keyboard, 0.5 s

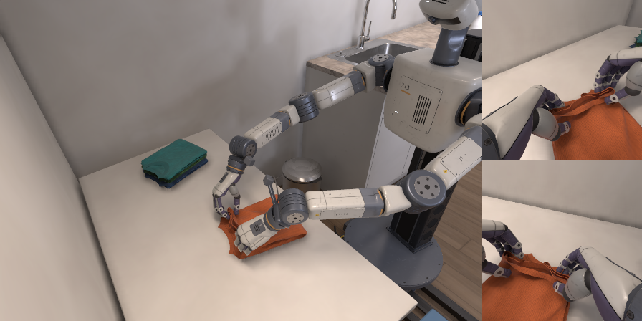R -88 737 704, 20 90 -38, -93 5 -38, 16, tips 15 31 124, 21 63 125, 4 63 125, -13 62 122, -28 65 110. L -33 739 605, -11 90 41, 93 -5 37, 17, tips 15 -31 125, 21 -62 126, 4 -63 125, -13 -62 121, -28 -64 110. Base. Camera 1567, -5 59 80, 100 8 0

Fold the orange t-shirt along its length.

R> a7 r1 s2 k1 j3 z5 thumb 0 -3 0 index 0 2 0 middle 0 3 0 ring 0 3 0 little 0 3 0 L> a9 r1 s4 k2 j3 z5 thumb 0 2 0 index -1 -3 0 middle 0 -3 0 ring 0 -3 0 little 0 -3 0
